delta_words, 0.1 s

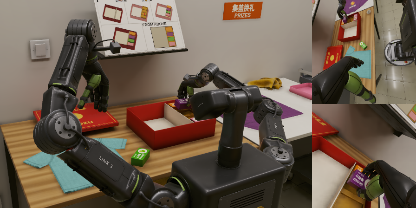R 158 609 1569, -13 99 11, -48 -16 86, 43, tips 15 16 124, 21 74 125, 4 74 126, -13 74 122, -27 70 109. L -170 407 974, -18 91 -37, -41 -41 -82, 96, tips 15 12 123, 21 -106 124, 4 -106 125, -13 -107 122, -28 -104 102. Base. Camera 731, 1 37 93, 100 -4 0

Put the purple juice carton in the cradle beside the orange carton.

R down 5 away 2 tipaway 0 close 15t500509499i500495499m500497499r500498499l500500500 L right 0 B500500500
